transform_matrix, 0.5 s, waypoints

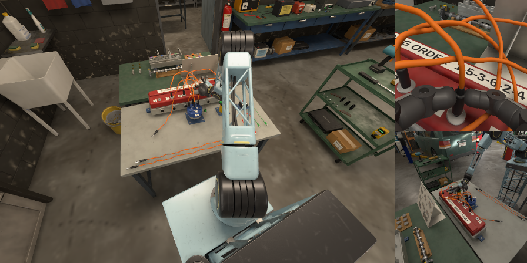R 910 -269 194, 89 22 -40, 27 -96 7, 8, tips 0 -18 158, 30 125 156, 0 13 160, -30 127 155. Base. Camera 4 170 974, 53 -27 -81, -45 -89 0
matrix: 0.369 0.272 0.889 0.910 0.175 -0.959 0.221 -0.269 0.913 0.074 -0.402 0.194; gripper: 0.008; thumb: 0.000 -0.018 0.158; index: 0.030 0.125 0.156; middle: 0.000 0.013 0.160; ring: -0.030 0.127 0.155
base: 0.000 0.000 0.000

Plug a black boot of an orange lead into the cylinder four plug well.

matrix: 0.365 0.272 0.890 0.910 0.174 -0.959 0.221 -0.269 0.915 0.074 -0.398 0.173; gripper: 0.000; thumb: 0.000 0.001 0.146; middle: 0.000 -0.018 0.138
